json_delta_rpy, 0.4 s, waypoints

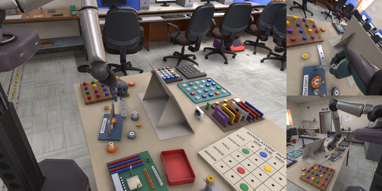R 488 104 149, 0 0 -100, 57 82 0, 10, tips 15 33 125, 24 57 125, 6 58 125, -10 43 56, -22 42 51. Camera 604 -729 749, 1 82 -57, 100 1 4

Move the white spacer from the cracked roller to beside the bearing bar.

{"arm": {"position": {"x": 53.2, "y": 81.5, "z": -20.1}, "rotation": {"roll": 0.1, "pitch": -0.6, "yaw": 12.0}, "grip": 0.00, "thumb": {"thumb_x": 1.3, "thumb_y": 14.3, "thumb_z": -4.4}, "index": {"index_x": -1.6, "index_y": -7.6, "index_z": -2.7}, "middle": {"middle_x": -0.1, "middle_y": -7.4, "middle_z": -3.2}, "ring": {"ring_x": -0.2, "ring_y": 0.3, "ring_z": -0.2}, "little": {"little_x": 0.4, "little_y": 0.0, "little_z": -0.1}}}
